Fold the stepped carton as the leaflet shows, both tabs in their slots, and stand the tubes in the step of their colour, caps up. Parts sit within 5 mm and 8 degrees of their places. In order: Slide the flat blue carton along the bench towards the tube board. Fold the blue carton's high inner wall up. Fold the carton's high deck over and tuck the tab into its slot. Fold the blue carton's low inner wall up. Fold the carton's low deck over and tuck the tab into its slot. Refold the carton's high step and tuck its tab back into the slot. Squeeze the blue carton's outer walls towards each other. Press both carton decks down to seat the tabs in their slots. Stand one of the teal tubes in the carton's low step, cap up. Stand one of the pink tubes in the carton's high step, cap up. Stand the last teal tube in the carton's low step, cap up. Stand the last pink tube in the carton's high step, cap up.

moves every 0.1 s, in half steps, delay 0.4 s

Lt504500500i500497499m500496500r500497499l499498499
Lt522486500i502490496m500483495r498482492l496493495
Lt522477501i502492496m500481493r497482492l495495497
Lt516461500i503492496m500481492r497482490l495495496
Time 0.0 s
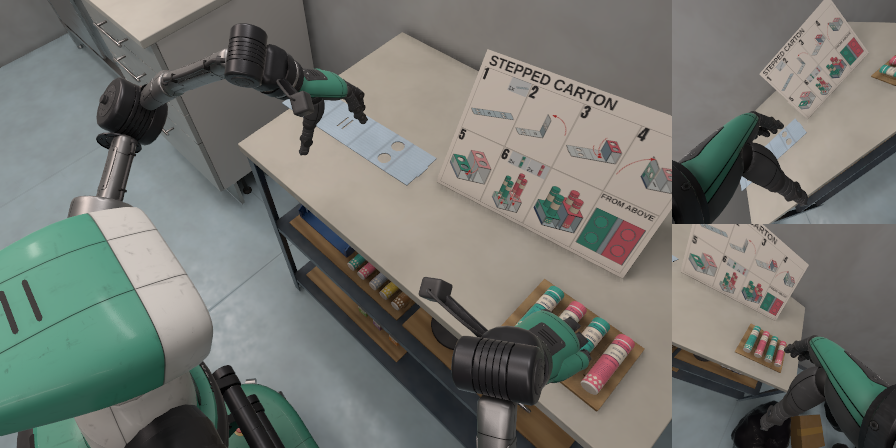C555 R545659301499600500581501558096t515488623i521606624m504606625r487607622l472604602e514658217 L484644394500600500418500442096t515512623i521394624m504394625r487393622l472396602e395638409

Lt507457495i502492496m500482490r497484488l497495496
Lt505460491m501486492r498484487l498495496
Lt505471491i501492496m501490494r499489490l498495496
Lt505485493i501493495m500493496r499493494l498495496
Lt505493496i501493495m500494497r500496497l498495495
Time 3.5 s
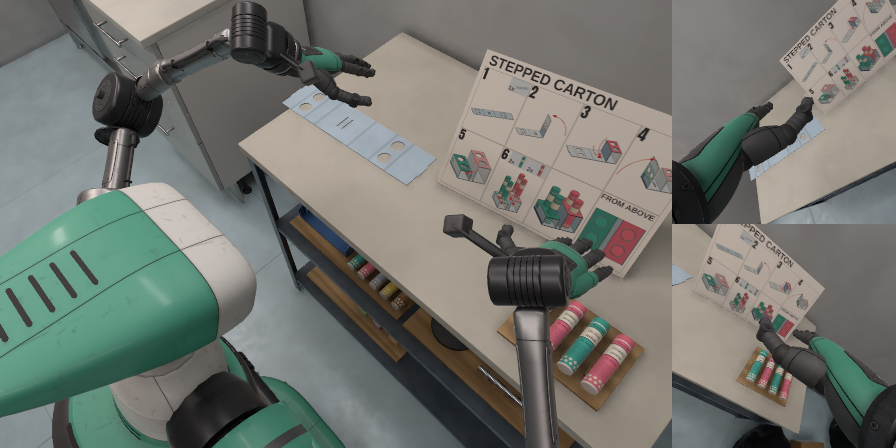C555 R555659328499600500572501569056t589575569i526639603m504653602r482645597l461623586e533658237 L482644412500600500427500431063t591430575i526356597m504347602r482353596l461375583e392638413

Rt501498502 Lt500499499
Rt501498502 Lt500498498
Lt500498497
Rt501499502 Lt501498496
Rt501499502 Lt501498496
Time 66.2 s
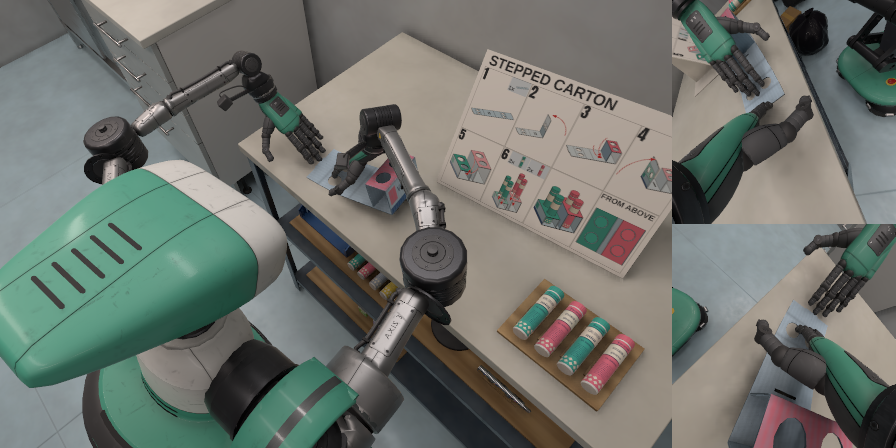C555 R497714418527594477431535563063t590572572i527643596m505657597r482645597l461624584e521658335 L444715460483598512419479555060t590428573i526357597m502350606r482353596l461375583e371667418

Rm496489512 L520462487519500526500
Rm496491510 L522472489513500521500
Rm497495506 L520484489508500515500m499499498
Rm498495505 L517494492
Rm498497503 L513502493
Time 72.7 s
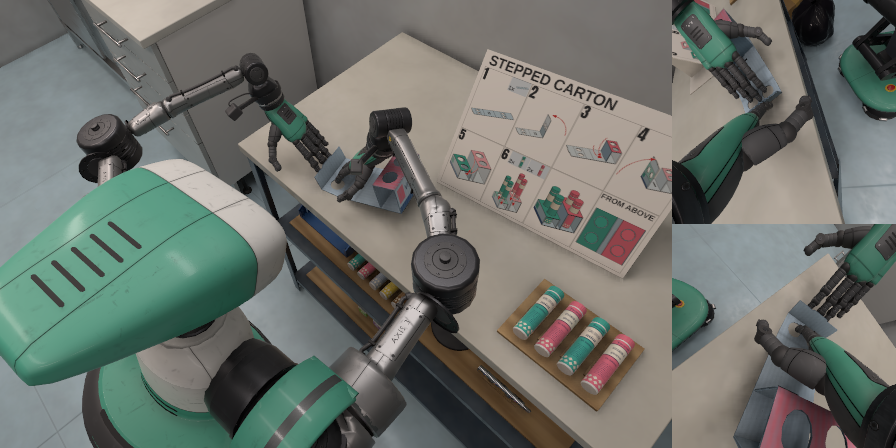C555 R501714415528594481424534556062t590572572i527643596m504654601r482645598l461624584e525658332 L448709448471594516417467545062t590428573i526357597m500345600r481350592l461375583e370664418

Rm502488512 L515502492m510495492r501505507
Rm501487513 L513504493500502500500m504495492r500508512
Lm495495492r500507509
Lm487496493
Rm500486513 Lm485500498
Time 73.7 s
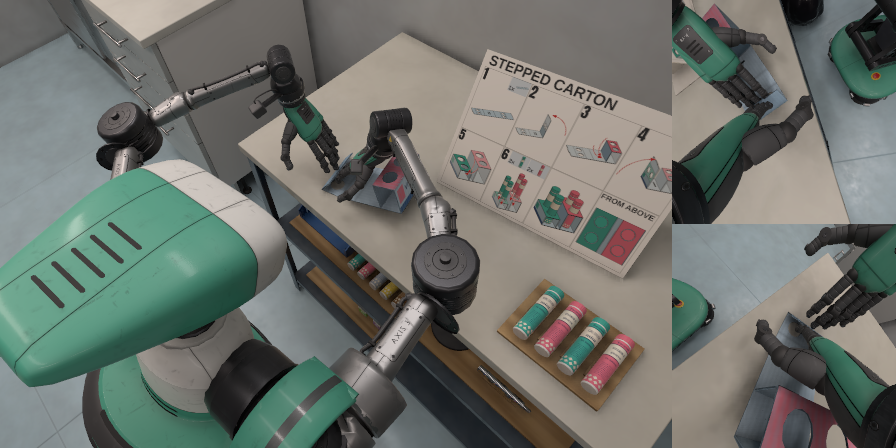C555 R501714415528594481424534556062t590572572i527643596m504654601r482645598l461624584e525659332 L454702444456587524424450541063t590428573i526357597m503343597r483355597l461375583e381661420

Rm501485514 Lm515496497
Rm501485514 Li501499498m514492490
Rm502485514 Li502498498m505494493
L499500504i501499500m500494493
Rm502486513 L492500508i500500501m492494493
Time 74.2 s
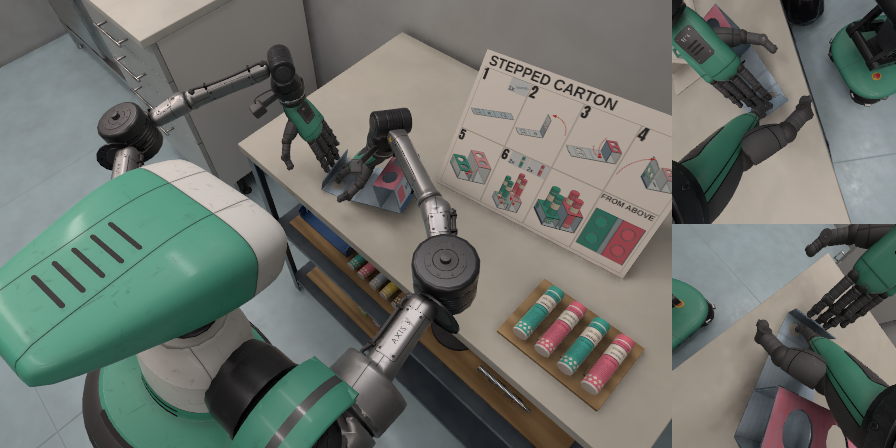C555 R501714415528594481424534556062t590572572i527643596m504654601r482645598l461624584e525659332 L454702445456587524424450541058t590428573i526357598m502353609r482355597l461375583e381661420

Rm501487513 L485500514m486494492
Rm501488512 L479504515i499500499m485495492
R499514496m501489512 L477508518m486495492
R494502501 L477512518i500498498m495494492
R489492507m501488512 L479512517i500497496m507494493
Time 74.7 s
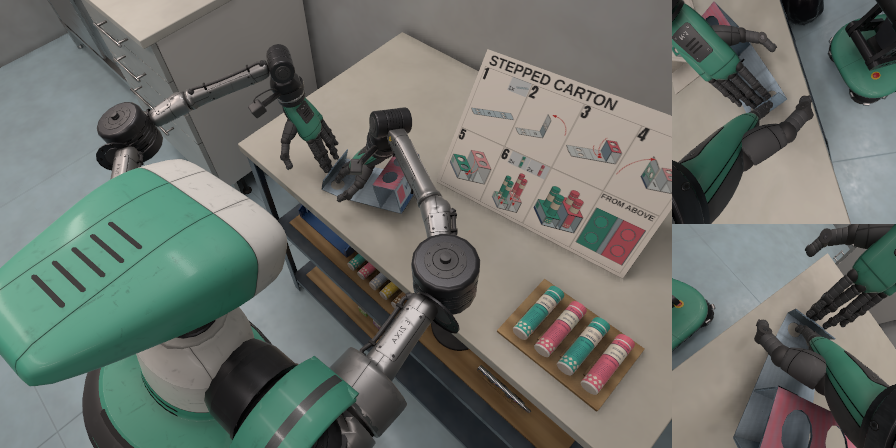C555 R501714415528594481424534556061t590572572i527643596m505654601r482645598l461624584e525659332 L453702445456586525424450541060t590428573i528356596m509350607r482355597l461375583e381661420

R485488508m501490509 L481512515m515494493
R487482505m501496503 L486508510i500501501m511499499
R492472502m501502497 Lm503502503
R512474489m500509490 L500494500
R543486471m499511488 L501488498
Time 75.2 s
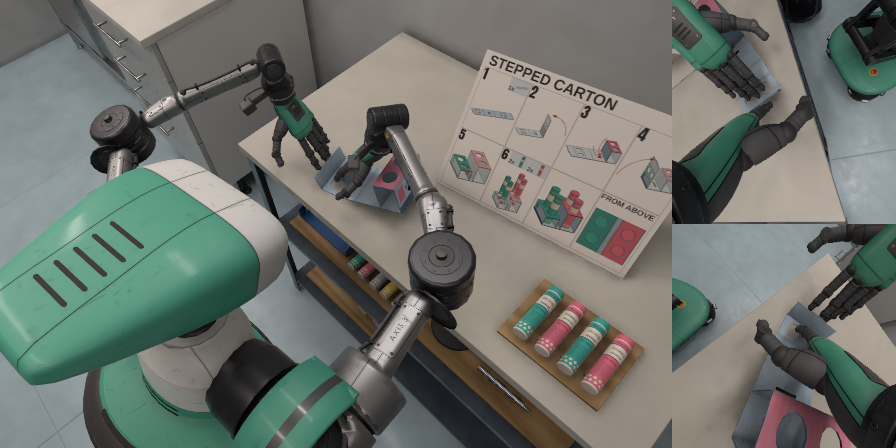C555 R500713416529593479425536555060t590572572i527643596m505651606r482645598l461624584e523658334 L448704449456587524424450541064t590428573i527355596m496344598r482355597l461375583e377662419

R568496457500502498500m499505495 L503484497m499501501
R575500451m500499501 L505484497
R555500462m500497504 L503488497m500502502
R524500482
R503500495
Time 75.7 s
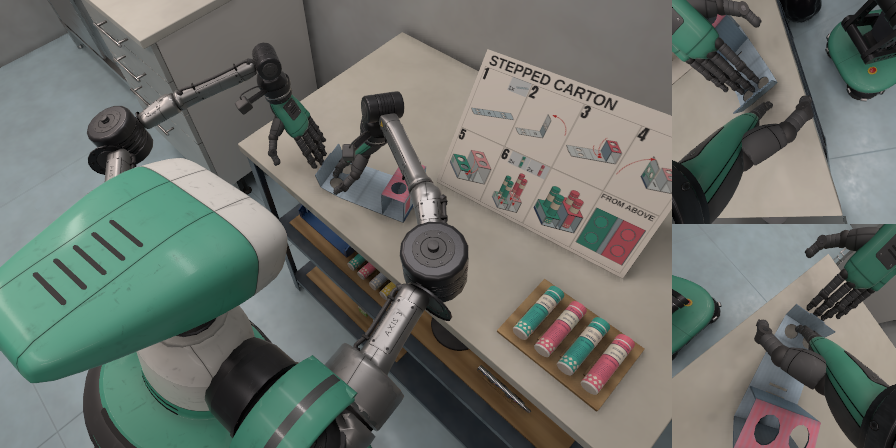C555 R501708415533592476426540554062t590572572i527643596m505655600r482645598l461624584e522654334 L446704450456587524424450541063t590428573i527356597m505344599r482355597l461375583e375662419

hold
L500500500
R500502500 L501498498
R499512506500496500500 L500492490500496500500
R500520508500494500500 L500486484500494500500
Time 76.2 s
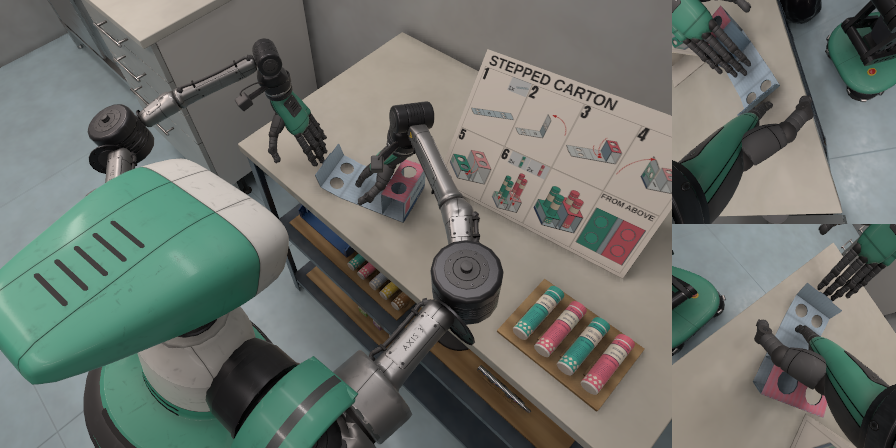C555 R512707408533591476427540554061t590572572i527643596m504654602r482645598l461624584e531654326 L447701450456587524424450541062t590428573i527356597m504346602r482355597l461375583e376662419

R499522506500494500500 L501490485500494500500
R500518502 L503496493
R503518497 L503500497
R507522494 L505500497
R509532494m500498501 L507500494
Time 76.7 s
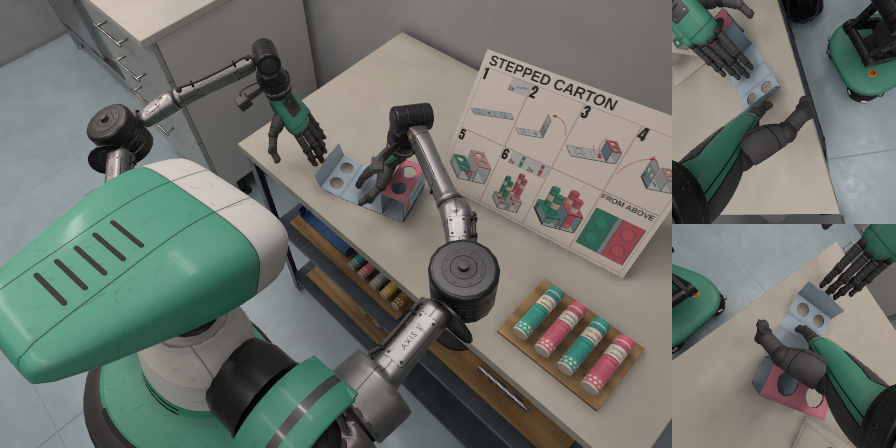C555 R512710408533591477425541553061t590572572i527643596m504654602r482645598l461624584e530655327 L447700448456587523423450540062t590428573i527356597m504346602r482355597l461375583e376661419

R509538494m499496504 L509500494
R505534495m499491509 L519496491
Rm498488514 L526494490e515492503
R501524498490500492500m497490513r500501498 L528498489
R501522498m497492510r500503495 L524504490
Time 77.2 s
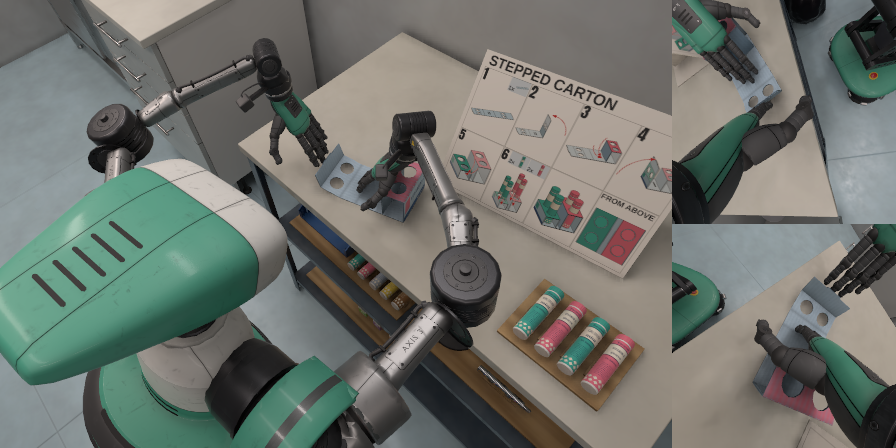C555 R513713408532592479424538553063t590572572i527643596m505657597r482645598l461624584e531658326 L448699446455587523423450539062t590428573i527356597m504346602r482355597l461375583e376661419

Rm497492510r500501498 L519514491m499497496
Rm497491511r500499501 L513522495m499495493
Rm497492511r500498503 L508530500m499492490
Rm498492511 L504534501m499491489
Rm498488514 L503538503m499493492
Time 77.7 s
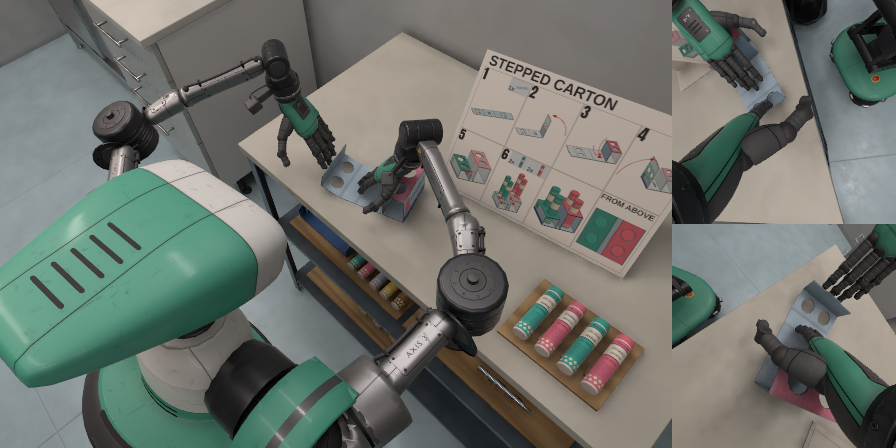C555 R514715408529594482423534554064t590572572i527643596m504658595r482646596l461624584e533659324 L453698443455586523423450538060t590428573i527356597m505349604r482355597l461375583e380660420

Rm498487515 L503536503
Rm499487514 L501528504m499500501
Rm499486515 L501518504m500505506
Rm499486515 Lm500507509
Rm499485516 L501506504m501502503
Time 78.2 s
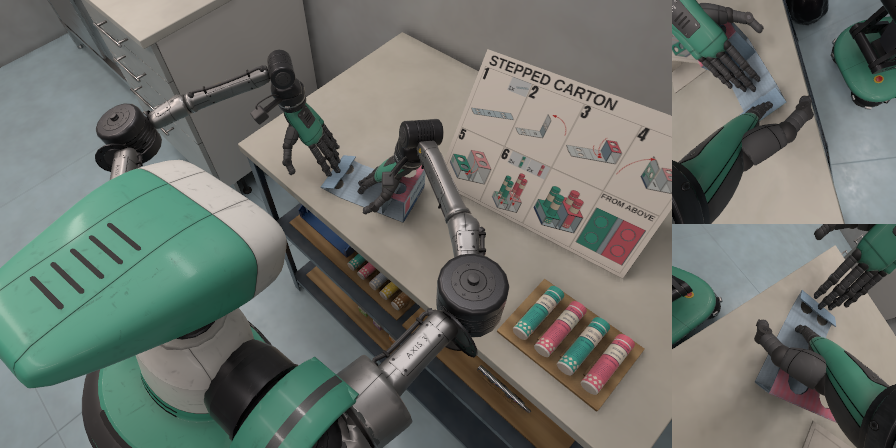C555 R514715408528594482423534554064t590572572i527643596m504658596r482645597l461624584e533659324 L455704442456587523422450538064t590428573i527356597m504343597r482355597l461375583e380662420

Rm500485516 L497500505m501497496
L497492505m501495492
L499480504m501495492
L499470504m501495492
L494466508
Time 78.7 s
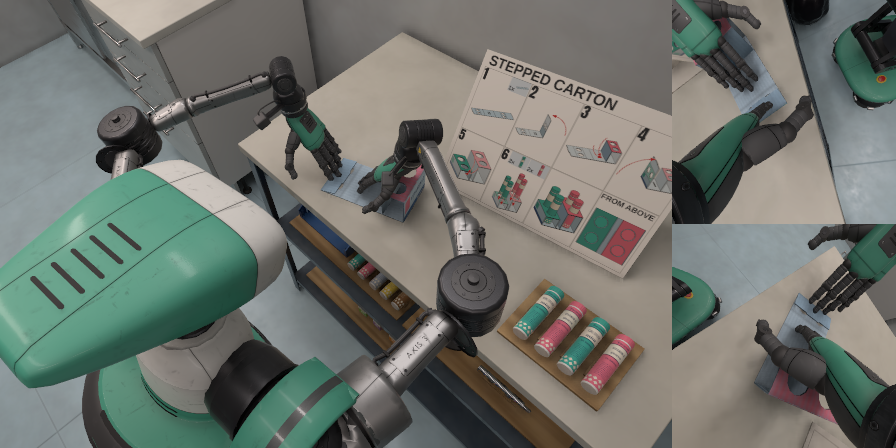C555 R514715408528594482423533554063t590572572i527643596m504657597r482645597l461624584e533659324 L455707442457587523422451539062t590428573i527356597m504345600r482355597l461375583e380663420

Rm498485515 L484472512m500495492
L476482518m499496493
L474492519m498498497
L483498514m499503504
Rm498485515 L494502508m500506508
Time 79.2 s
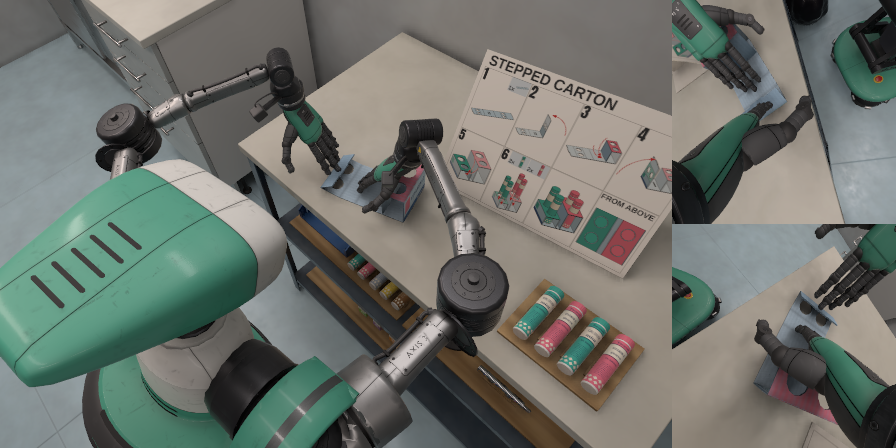C555 R513715408528594482423533554063t590572572i527643596m505657598r482645597l461624584e533659324 L454702443456587523422450539065t590428573i527356597m505340594r482355597l461375583e380662420

Lm501508511
hold
hold
Rm499485515
hold
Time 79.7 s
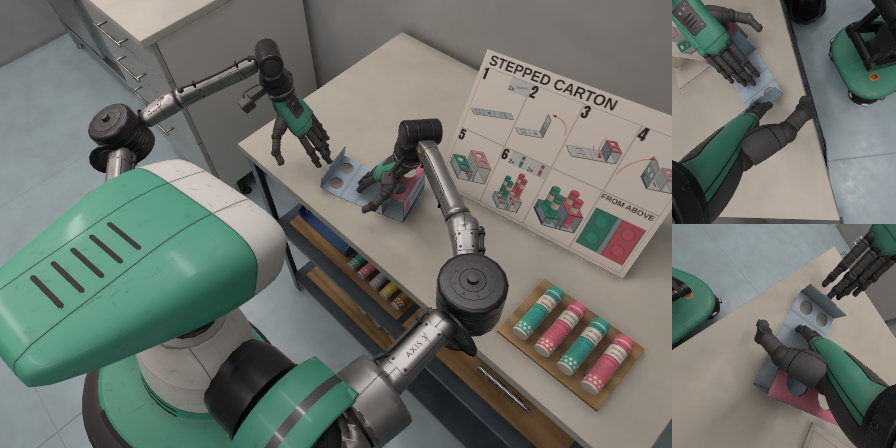C555 R513715408528594482423533554063t590572572i527643596m504656599r482645597l461624584e533659324 L449699446456587523422450539064t590428573i527356597m504341595r482355597l461375583e377661419

L503504505
Rm500485515 L502504508
L501504506
Rm500486514
hold
Rm499487514
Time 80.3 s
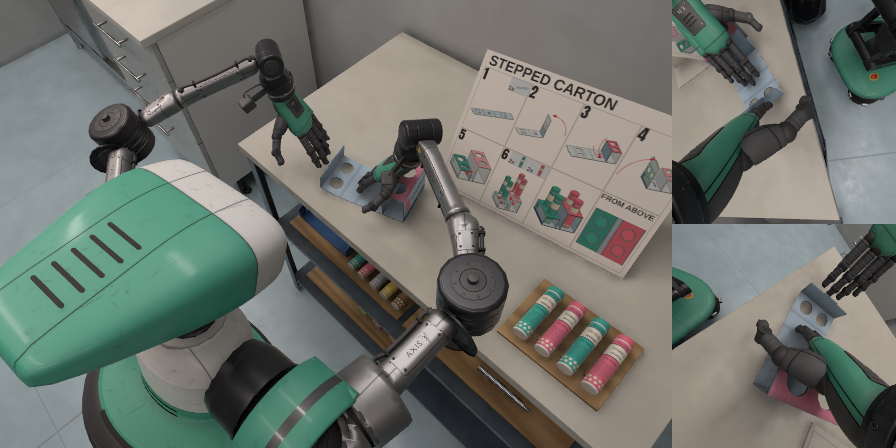C555 R513715408528594482423533554063t590572572i527643596m504656598r482645597l461624584e533659324 L449699446456587523423450539062t590428573i527356597m505347602r482355597l461375583e377661419

Rm499488513 L497514505497500495500
Rm499489512 L486542511490500482500e461510491
L481566515485500473500
L486574511482500467500
Rm498489513 L497562505485500473500
L504540501492500485500
L510520498
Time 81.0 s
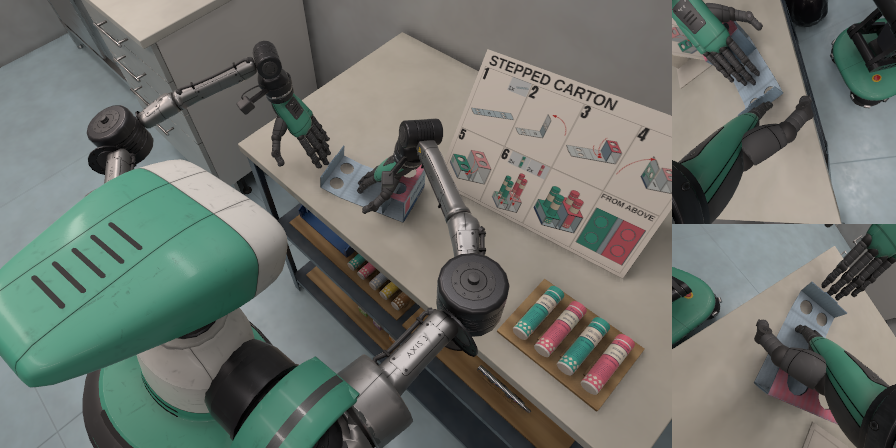C555 R514715408528594482423533554063t590572572i527643596m505657597r482645597l461624584e533659324 L449702447460589521420455540062t590428573i527356597m505347602r482355597l461375583e374662419

Rm498486515 L512508497
Rm498485516 L512506497
L512504497m499501500
Rm498485516 L512502497m499501501
Rm499485515 L510500498
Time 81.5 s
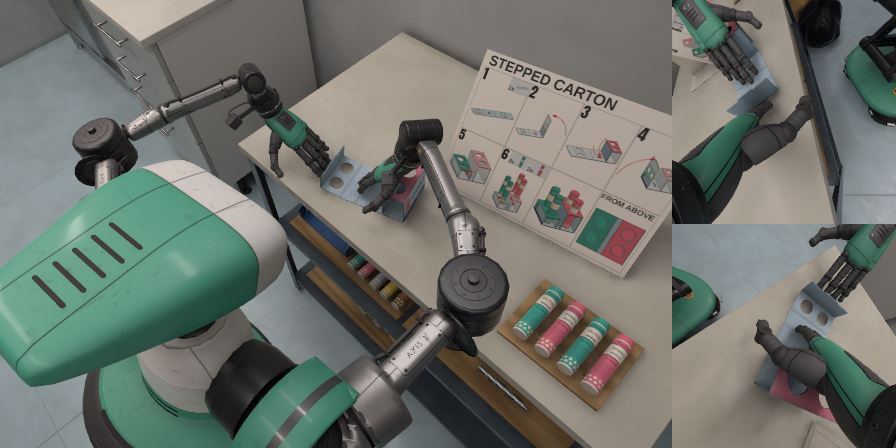C555 R514715408528594482423534554063t590572572i527643596m504658597r482645597l461624584e533660324 L448715447477596513414474543062t590428573i527356597m505346602r482355597l461375583e367666416

L510498498500500500500
Rm500485515 L512498497497500497500m500498498
L513498495497500495500m501496496
Rm500487514 L512496497496500493500m501494493
L513494495497500495500m502493491
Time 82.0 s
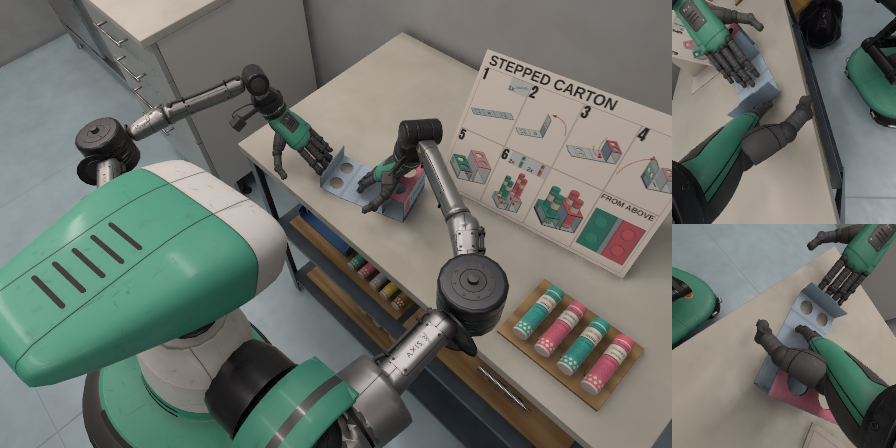C555 R513715408528594482423533554063t590572572i527643596m504657598r482645597l461624584e533660324 L450715446477597512414474543061t590428573i527356597m504348603r482355597l461375583e368667417

Rm500488513 L517490494m502493490
Rm499487514 L520486491m501494491
L522482491m500496494
L522482491m499500499
Rm499486515 L522482491m498503503
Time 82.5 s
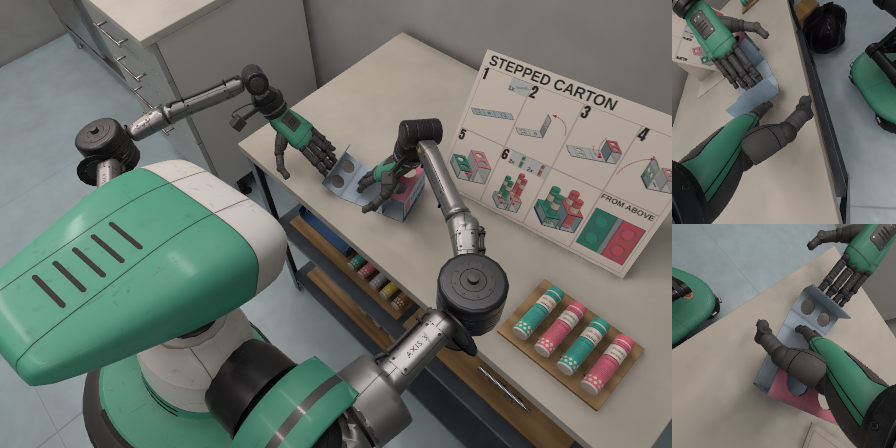C555 R513715408528594482423533554063t590572572i527643596m505656598r482645597l461624584e533660324 L452714444481598510412479543062t590428573i527356597m505346602r482355597l461375583e368667417

Rm498485515 L520486491m498503504
L519490491m498502504
R502518500m498485515 L508494500501500504500m498502503
R497504503m498486514 L492494510505500513500m499497498
R491494506m499488513 L476496520511500522500i501499498m500493493
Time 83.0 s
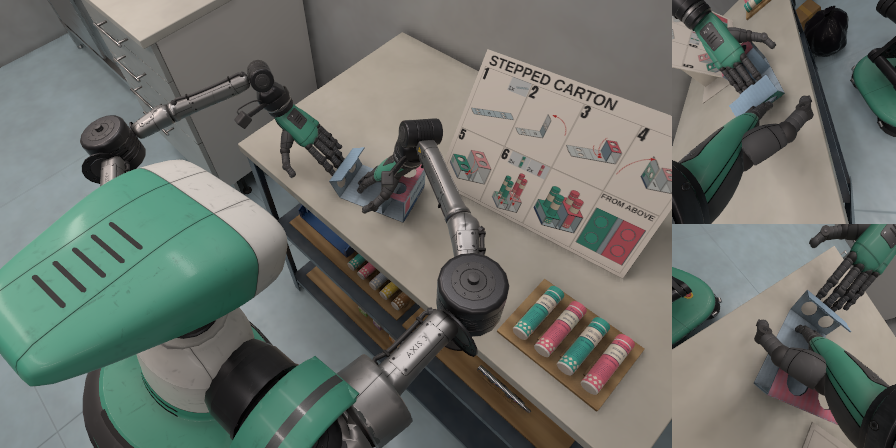C555 R513715408528594482423533554063t590572572i527643596m505657598r482645597l461624584e533660324 L457710442481598510412479544061t590428573i527356597m505348602r482355597l461375583e371666418

R487486507m499490511 L468500522515500527500i500498496m501495495r500500501e511482504
R489480507 L470498520515500529500m502496494r500499500
R493474504m500497504 L482490510515500527500i500499500m503495492
R500460500m501503498 L495488503511500522500i500501501m501499498
R511444493m501507493 L500490500i500502502m500502503r500500499
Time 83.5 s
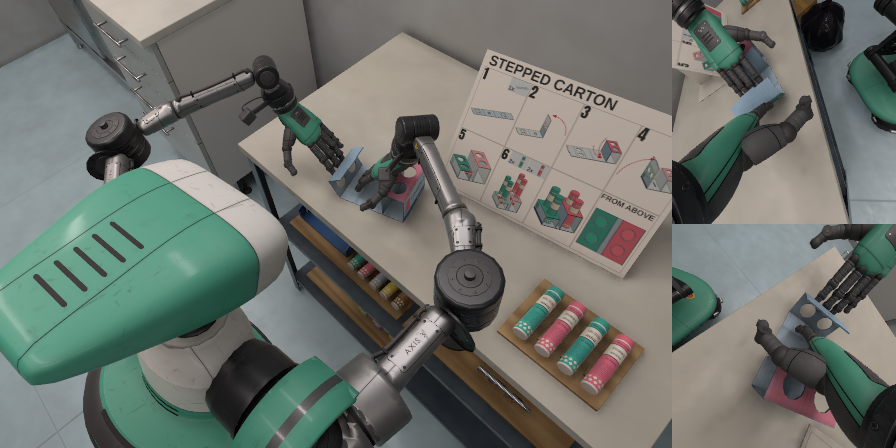C555 R512713409529594481423535553061t590572572i527643596m504652603r482645597l461624584e531658326 L456708443474596513414471543061t590428573i527357598m503348604r483356597l461375583e373665418

R527430483m501505494 Li500501501m499504505
R546422470m500504495e516460474 L498500500r500501500
R563428460m500505494
R579448452
R579472452 Lr500499500
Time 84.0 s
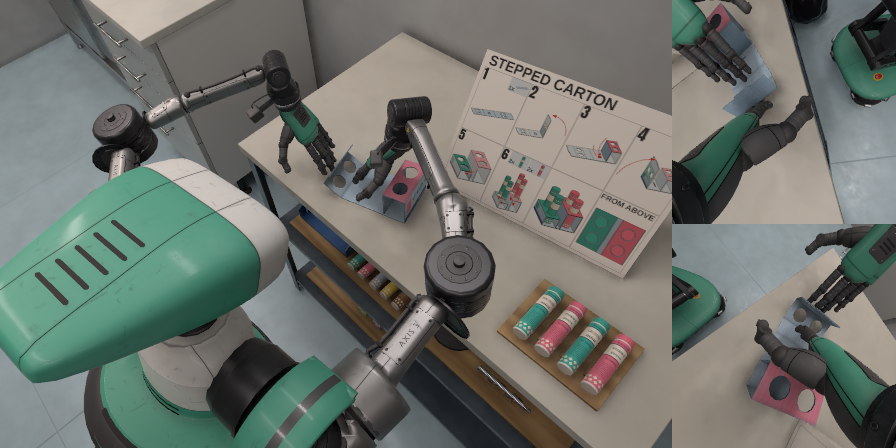C555 R512705409533592477425540552060t590572572i527643596m504651606r482645597l461624584e529654328 L452706445456587523422450539063t590428573i527357596m505344599r483355598l461375583e378662420

R568490459m500499500
R545502473m500499501
R521504487m500498502
Rm500499501
hold
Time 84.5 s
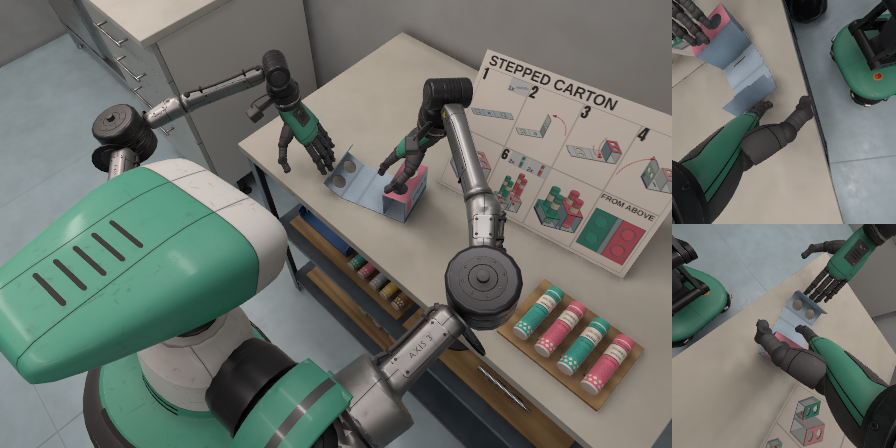C555 R528690400533592477425540552062t590572572i527643596m504656600r482645597l461624584e535647319 L451706446456587523422450539061t590428573i527356597m505347602r483355597l461375583e378662420

hold
hold
hold
L500500498
L499498496
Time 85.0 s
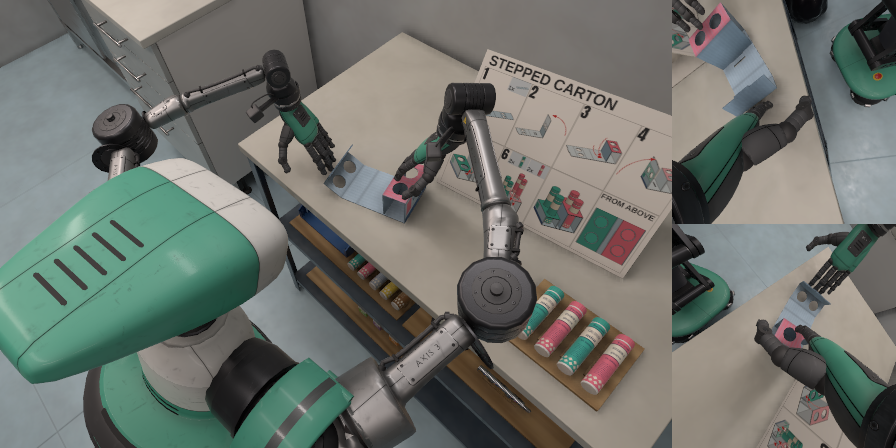C555 R534690397533591477425540552061t590572572i527643596m504653602r482645597l461624584e538647316 L451706446456587523422450539061t590428573i527356597m505347602r482355597l461375583e378662420

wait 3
R501510498500502500500 L501502498
R505518495 L505504497500502500500
R505522495 L509504496
R503516497 L512504497
R505516497 L510504498
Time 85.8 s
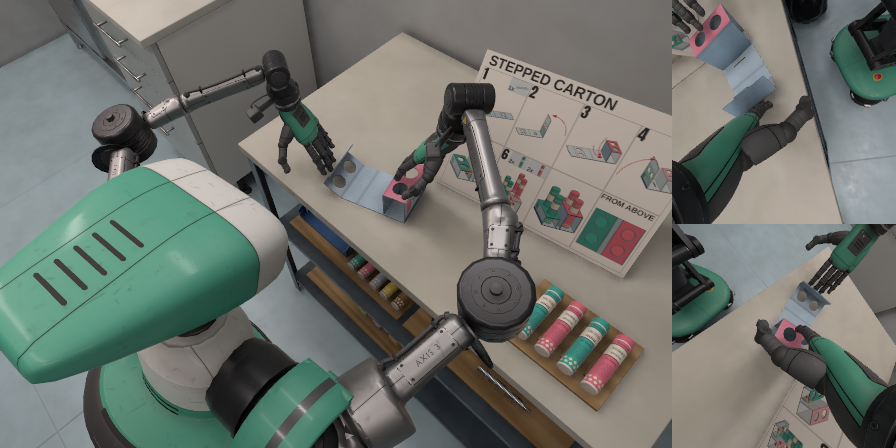C555 R534690397533591477425540552061t590572572i527643596m504653602r482645597l461624584e537647316 L451705445456587523422450539061t590428573i527356597m505347602r482355597l461375583e378662420

R507516494 L509502496
R509522494 L509498494500502500500
R507528494m499496505 L513494493
R505526497m499493509 L517488492m500498499
Rm499490512 L522482489m501498499
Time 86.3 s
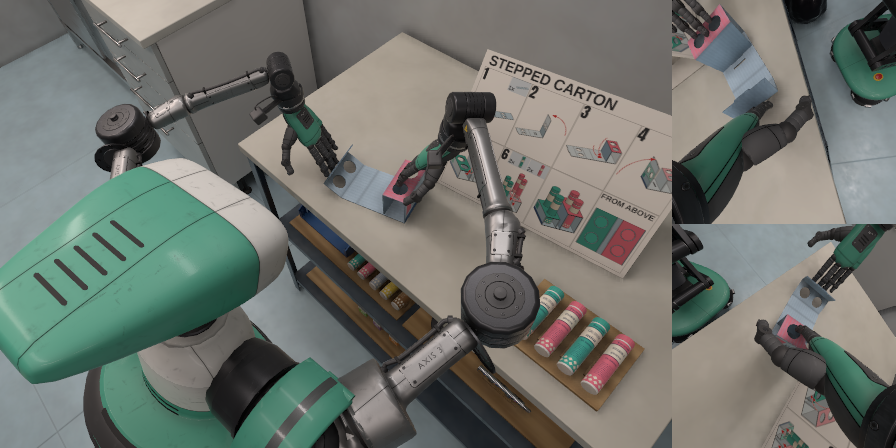C555 R535694396533592477425540553062t590572572i527643596m505654601r482645597l461624584e539649315 L453706445456587523423450539061t590428573i527356597m505347602r482355597l461375583e379662420

R502518500m500488514 L527480485m502496495
Rm500485516 L529480485m502495494
L531478484m502494492
Rm499485516 L531476484i500499499m500494492
Rm499485515 L529476485m499495492
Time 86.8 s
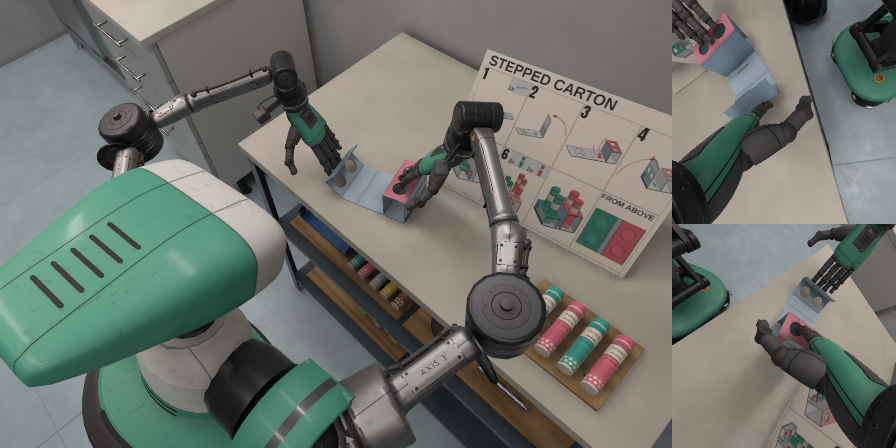C555 R536696395530593480424536554063t590572572i527643596m504658597r482645597l461624584e541651312 L456704443456587523423451540061t590428573i527357597m504348604r482355597l461375583e382662420

Rm499485515 L525478486m498495492
L527484485497500495500m497495492
Rm500485514 L526492488495500489500m496494492
L524506488489500480500
L522522491485500473500
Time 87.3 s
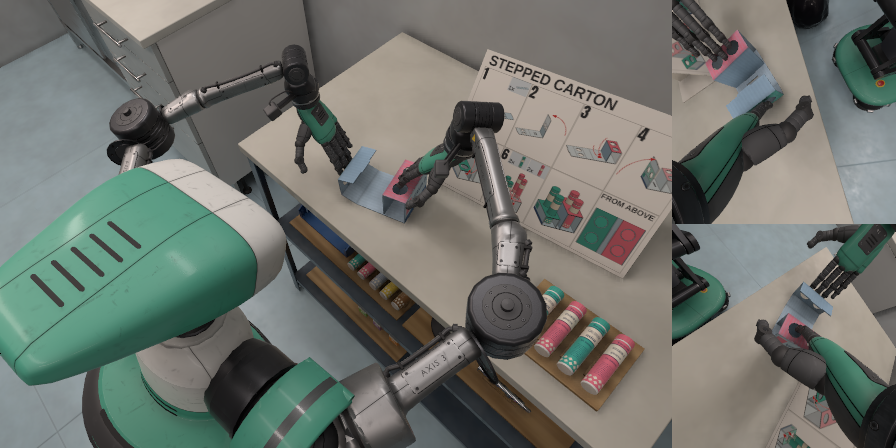C555 R535696395529594481424535554062t590572572i527643596m504655600r482645597l461624584e541651312 L463699439456587523423450540062t590428573i527356596m506346602r482355597l461375583e388660421

Rm501485514 L520536491482500467500m498495492e462524497
Rm501486514 L520542491482500467500m500495492e460524495
Rm502487513 L519540491485498473500m502495492
L517532492489498478500m504495492
L511518495493500487500m505496492
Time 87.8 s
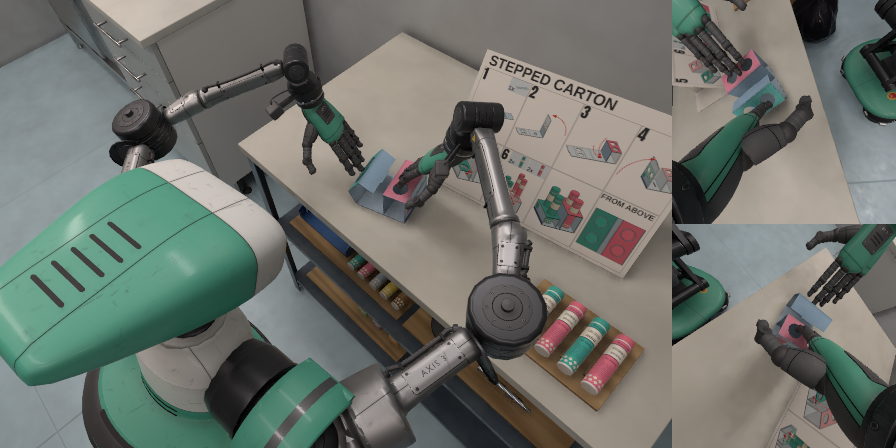C555 R535696395529594481424535554062t590572572i527643596m504654601r482645597l461624584e541651312 L469698435467593518418462543063t590428573i527356596m503343598r482355597l461375583e388662421

Lm505497495
Rm501487513 L504502499m504498497
Lm502500499
Rm500487513 Lm499504506
L504504499m497510513
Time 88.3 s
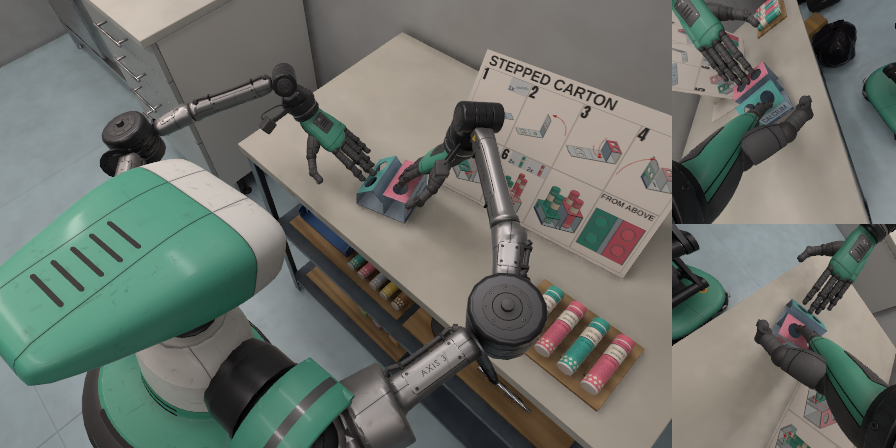C555 R535696396529594481424535554062t590572572i527643596m505655600r482645597l461624584e541651312 L473707433488599507412487545065t590428573i527356596m505340593r482355597l461375583e380667420

Rm499487513 L507506496m495514517
L511510495m494514516
L512512497m496515515
L510514500m498515514
Rm501487513 L506516501m500513512
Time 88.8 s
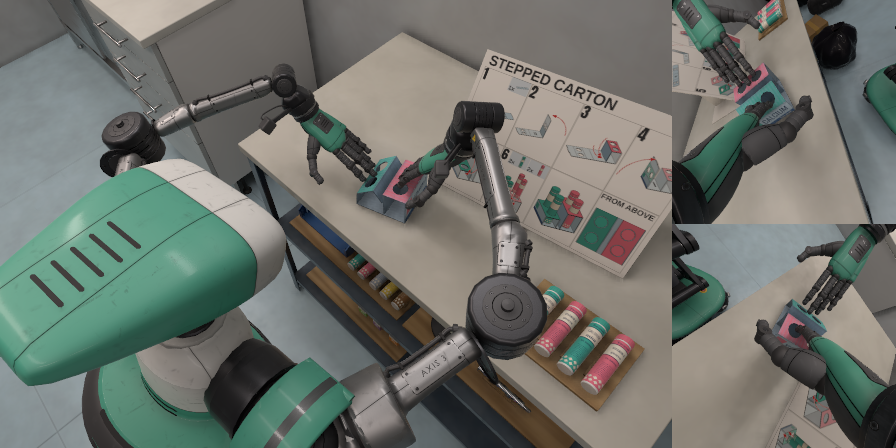C555 R535696395529594481424535554062t590572572i527643596m504655600r482645597l461624584e541651312 L474706432489599507412487545065t590428573i527356596m506341594r482355597l461375583e380667420

Rm502487513 L503518503m501509508
Rm503487513 L499516504m503505505
Rm504487513 Lm504501502
Lm504499499
Lm504499498
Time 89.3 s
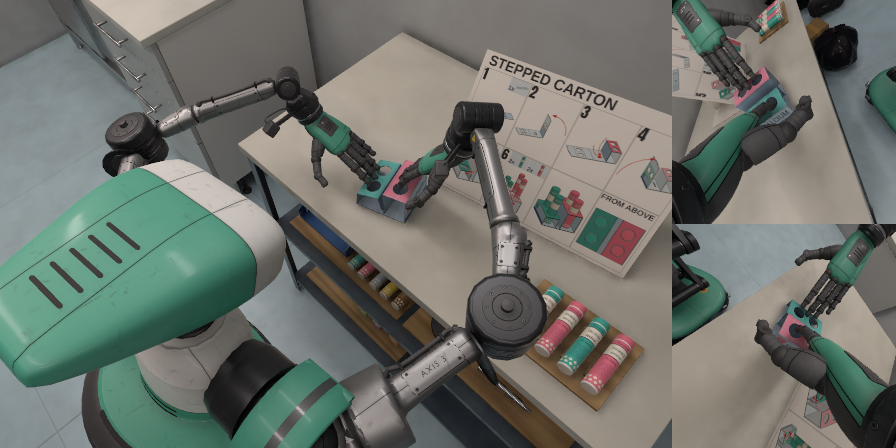C555 R535696395529594481424535554062t590572572i527643596m503655600r482645597l461624584e541651312 L477707430491599506412489546060t590428573i527356596m503350606r482355597l461375583e382668420

Lm503498497
Rm501488513 Lm501501500
Rm500488513 L499504502m500504504
Rm499487514 L497504505m498507507
Rm498486514 L493506506m498509511
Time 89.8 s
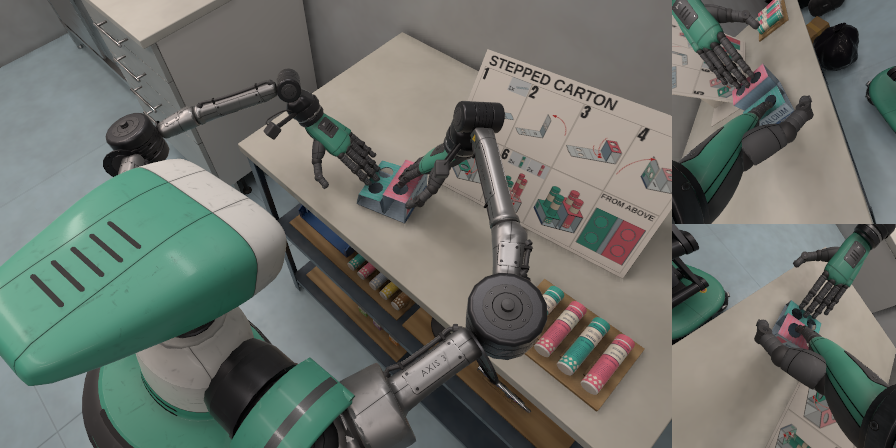C555 R535696396529594481424535555062t590572572i527643596m505655600r482645597l461624584e541651312 L476709431490599506412489546062t590428573i527356596m506345600r482355597l461375583e382668420

Rm498488513 L492508508m498508510
Rm498489511 L492510508m498507509
Rm499490510 L492510510m500510512
Rm501492509 L494510508m500513514
Rm502489511 Lm501512513
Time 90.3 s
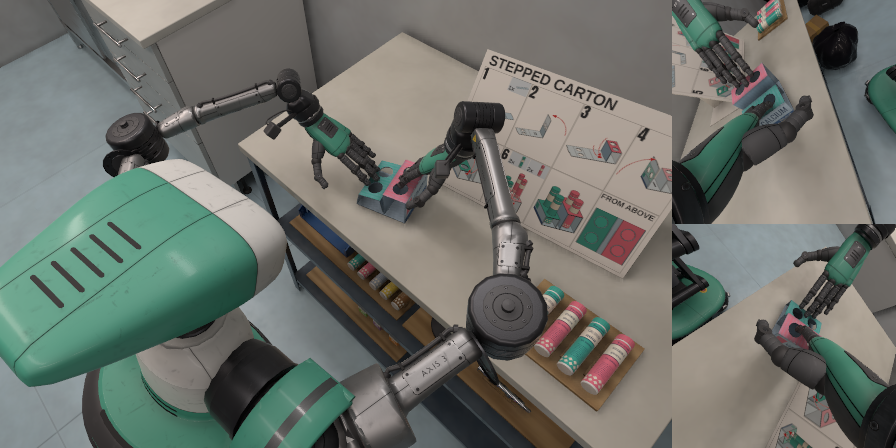C555 R536696395529594481424535555062t590572572i527643596m504655600r482645597l461624584e541651312 L476709431490599506412488546063t590428573i527356596m504345599r482355597l461375583e382668420

Rm503487513 Lm501507508
Rm503486514 Lm502505505
Rm503485515 Lm502502502
Rm503486514 L497512505m502502502
Rm502487513 L495512505m501504504
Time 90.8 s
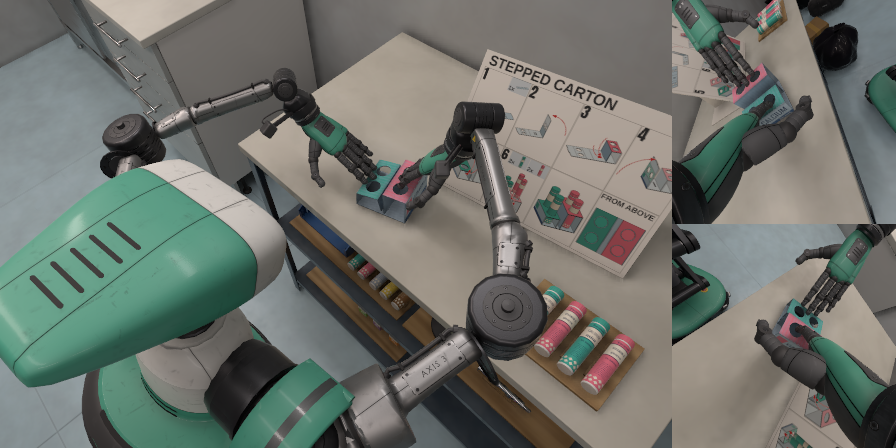C555 R536696395529594481424535554063t590572572i527643596m504656598r482645597l461624584e541651312 L475708432491599506412489546062t590428573i527356596m504346601r482355597l461375583e380668420

Rm501488513 L491512506m501506507
Rm500489512 L492512508m500511512
L492512508m499515516
Rm499487513 L492514508
Rm500486514 Lm498514515
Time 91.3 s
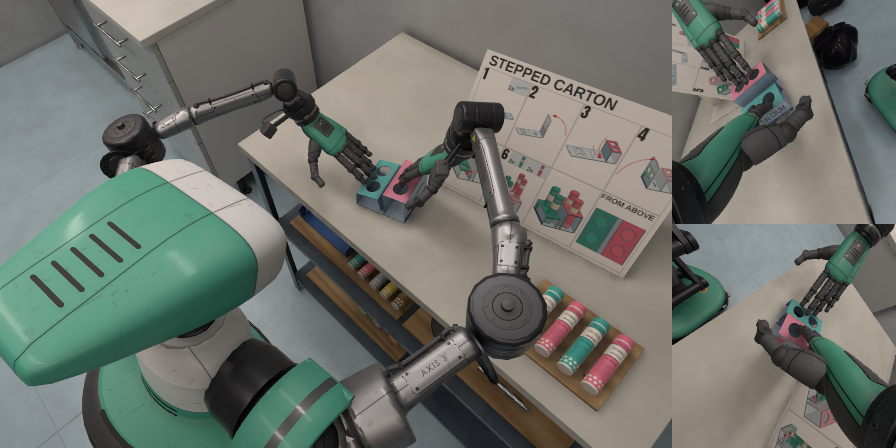C555 R535696395529594481424535555062t590572572i527643596m505655599r482645597l461624584e541651312 L474709432490599506412489546064t590428573i527356596m505342596r482355597l461375583e380668420

L493514506
Rm501486514 Lm499511512
L496514507
Rm502486514 L496514507m500512513
Lm501513514
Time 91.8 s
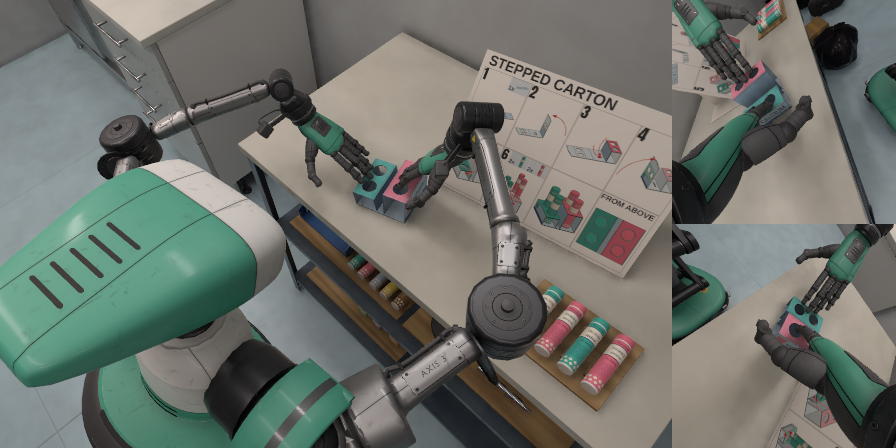C555 R535696395529594481424535554062t590572572i527643596m504655600r482645597l461624584e541651312 L473709433491599506412490546062t590428573i527356596m504345599r482355597l461375583e378669419

Rm502485514 Lm501514515
Rm503485514 Lm502515516
hold
Rm503488513 Lm501514515
Rm502490511 L502512501m500513513
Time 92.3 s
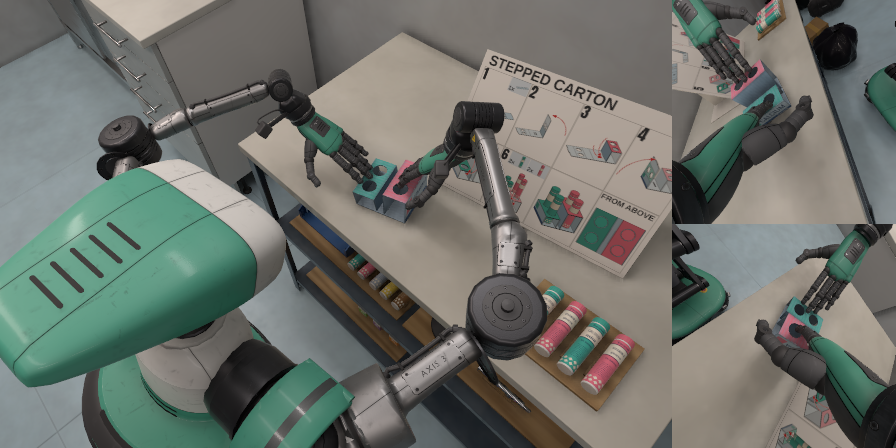C555 R535696395529594481424535554062t590572572i527643596m504655600r482645597l461624584e541651312 L472710433492599506412490546063t590428573i527356596m504344599r482355597l461375583e378669419

Rm502490511 L508510498m500511512
Rm501488513 L511510495m499510511
Rm501487514 L515512492m499510510
Rm501485515 L517512492m498507507
Rm501486514 L517514492m499504504
Rm501487512 L511518495m499502501
Rm501488512 L508522498m499498498
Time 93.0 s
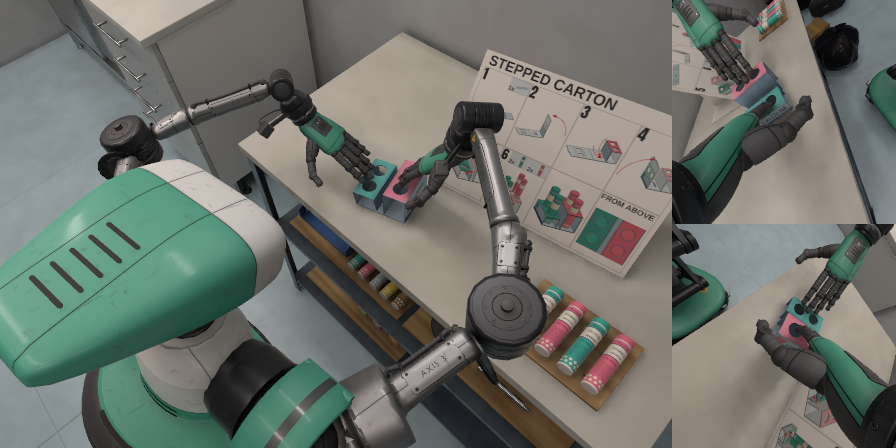C555 R535696395529594481424535555062t590572572i527643596m505656599r482645597l461624584e541651312 L474709433492600506411490546062t590428573i527356596m505346602r482355597l461375583e379669419

Lm500497496
Rm502487513 Lm501496496
Rm502486514 Lm502499500
Rm502485514 Lm503503505
Rm502484515 Lm503510512
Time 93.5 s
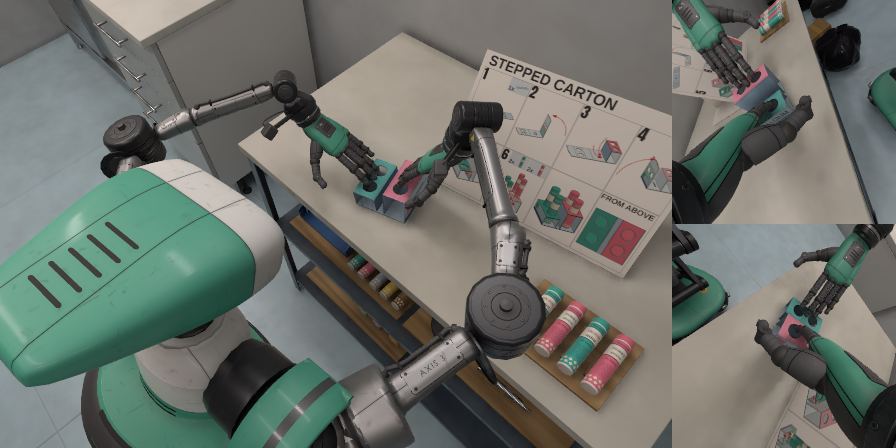C555 R535696395529594481424535555062t590572572i527643596m504654601r482645597l461624584e541651312 L476709431493600506411491545061t590428573i527356596m504348602r482355597l461375583e380669420

Rm501484515 Lm502511513
Rm501485514
Rm501486514 L502502500506502515500m502510512
L504482501513502528500m501510511
Rm501486513 L506466501517502537500m501508509
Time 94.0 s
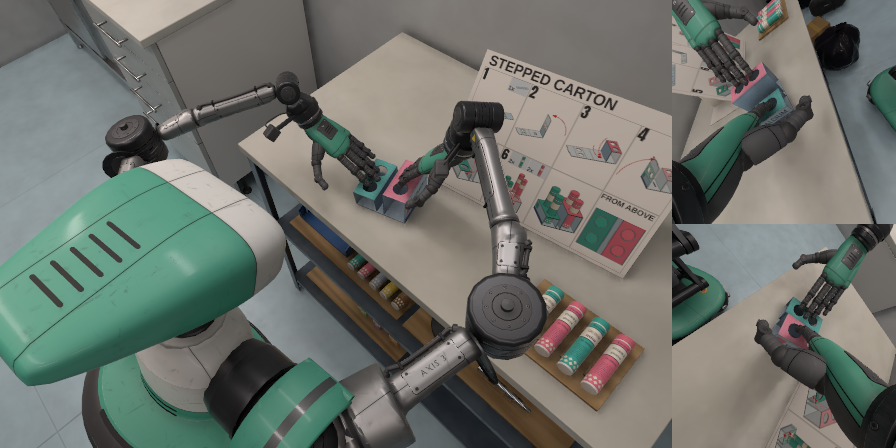C555 R535696395529594481424535555062t590572572i527643596m505654601r482645597l461624584e541651312 L476710431491599506411490545064t590428573i527356596m505342597r482355597l461375583e381669420

Rm501485514 L508460500520500540500m501501501e567456507
Rm501484515 L505458503520500540500m502494492
Rm501486514 L505454503519500539500m501494492
Rm500486514 L490460511515502529500m500494492
L461474526m499497496
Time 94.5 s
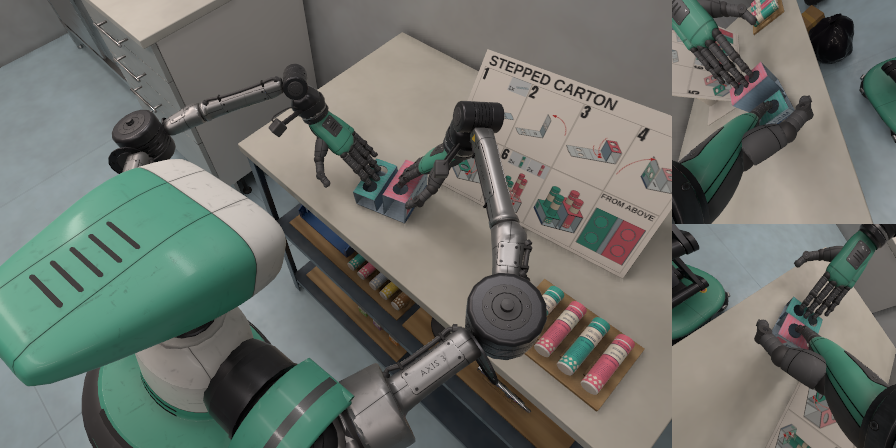C555 R535696395529594481424535555062t590572572i527643596m504655600r482645597l461624584e541651312 L477705431481597511414478545061t590428573i527356596m504347603r482355597l461375583e387666421

Rm500487513 L449496535503500505500m499500500
Rm499487514 L461516528m499503504
L484532512m499504504
Rm500486514 L502536501m500503504
Rm501487513 L511530495m500502502
